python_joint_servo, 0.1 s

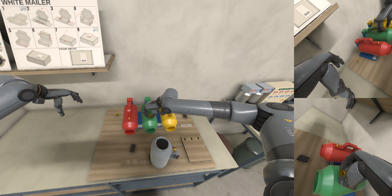R joints 61 61 -75 112 71 -40 9, 556 -64 193, -2 1 -100, 53 85 0, 19, tips 15 29 123, 25 65 124, 6 65 124, -13 41 62. L joints 5 86 0 118 86 -60 5, 539 364 337, 0 0 -100, -91 42 0, 87, tips 17 5 123, 28 -98 125, 6 -99 125, -17 -99 121. Torso joints 781. Base. Head -5 41. Camera 134 -8 724, 75 -6 -66, -9 -100 0
right.servo_j([1.060, 1.059, -1.306, 1.951, 1.242, -0.702, 0.164])
right.gripper.move(0.019)
right.move_thumb(0.015, 0.029, 0.123)
right.move_index(0.025, 0.065, 0.124)
right.move_middle(0.006, 0.065, 0.124)
right.move_ring(-0.013, 0.041, 0.062)
left.servo_j([0.093, 1.505, 0.007, 2.058, 1.499, -1.041, 0.090])
left.gripper.move(0.087)
left.move_thumb(0.017, 0.005, 0.123)
left.move_index(0.028, -0.098, 0.125)
left.move_middle(0.006, -0.099, 0.125)
left.move_ring(-0.017, -0.099, 0.121)
torso.move(0.781)
base.move(0.000, 0.000, 0.000)
head.move(-0.086, 0.721)

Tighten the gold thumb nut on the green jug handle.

right.servo_j([1.098, 1.038, -1.289, 1.875, 1.527, -0.731, -0.241])
right.gripper.move(0.021)
right.move_index(0.025, 0.067, 0.124)
right.move_middle(0.006, 0.067, 0.124)
right.move_ring(-0.013, 0.041, 0.063)
left.servo_j([0.096, 1.505, 0.004, 2.058, 1.498, -1.041, 0.090])
left.move_thumb(0.017, 0.006, 0.124)
left.move_index(0.028, -0.099, 0.125)
left.move_middle(0.006, -0.098, 0.125)
head.move(-0.085, 0.721)
